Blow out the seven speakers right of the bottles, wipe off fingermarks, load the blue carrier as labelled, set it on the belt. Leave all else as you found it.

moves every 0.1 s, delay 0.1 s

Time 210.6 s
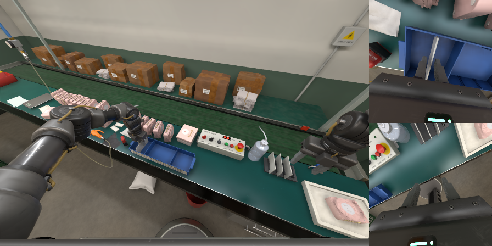C546 R612612303500600500581500441056e655532262 L428675370500600501593500463020e405574322 E500546

R505511508500498500500 L499489500
R509521516500497500500 L500478500
R513530523500495500494 L501470500
R517539528500494500500 L500465500
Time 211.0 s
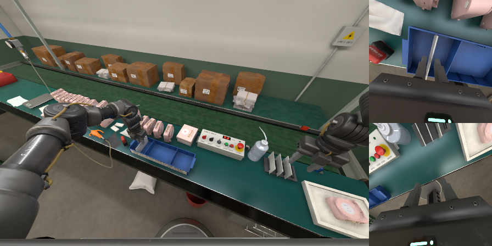C546 R614618307499600500583500444044e655533264 L428668370500600501593500463020e404571322 E500546

R519543531501493500494e495517521 L500466500e492476501
R520544533501493499500e496523521 L500473500
R519544532501493499494e494526523 L500483500
R519544532501493500500e493527522 L500493499
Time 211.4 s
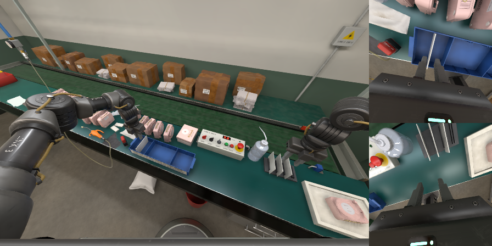C546 R622635320500600499588500452032e652540273 L427656370500600501593501463020e400562322 E500546

R519544533501493500494e490527524 L500497500
R518541531501493500500
R515536527501493500494
R510527519
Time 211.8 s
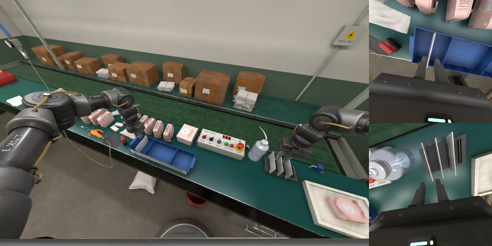C546 R629651332500600499592500460020e648549283 L427654369500600501593500463020e399560321 E500546

R506518511
R503508504
R501502501
hold
